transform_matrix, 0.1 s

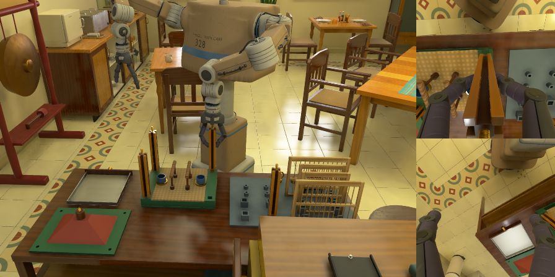R 345 -305 328, 0 0 -100, 0 100 0, 126, tips 0 -74 146, 0 74 147. L 341 189 170, 1 0 -100, -57 82 0, 18, tips 0 17 145, 0 -17 146. Base. Camera 1324 953 854, -69 -55 -47, -62 78 -1
right matrix: -1.000 0.000 -0.005 0.345 0.000 1.000 -0.004 -0.305 0.005 -0.004 -1.000 0.328; gripper: 0.126; thumb: 0.000 -0.074 0.146; index: 0.000 0.074 0.147
left matrix: -0.819 -0.573 0.006 0.341 -0.573 0.819 -0.001 0.189 -0.005 -0.004 -1.000 0.170; gripper: 0.018; thumb: 0.000 0.017 0.145; index: 0.000 -0.017 0.146
base: 0.000 0.000 0.000

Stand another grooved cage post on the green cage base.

right matrix: -1.000 0.000 -0.006 0.345 0.000 1.000 -0.006 -0.305 0.006 -0.006 -1.000 0.328
left matrix: -0.819 -0.574 0.002 0.340 -0.574 0.819 -0.001 0.190 -0.001 -0.002 -1.000 0.157; gripper: 0.003; thumb: 0.000 0.008 0.142; index: 0.000 -0.002 0.140
